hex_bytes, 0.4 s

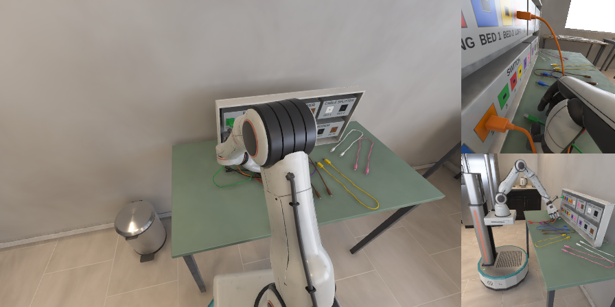R 124 712 667, 1 87 49, 100 -3 5, 16, tips 25 39 155, 25 91 157, 9 61 105, -14 57 94, -31 55 84. Base. Camera 731, 0 70 72, 100 0 0

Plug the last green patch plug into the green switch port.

7F981B7F583580A81EE697FC80C7FF800800800800800800800800800800800800800800800
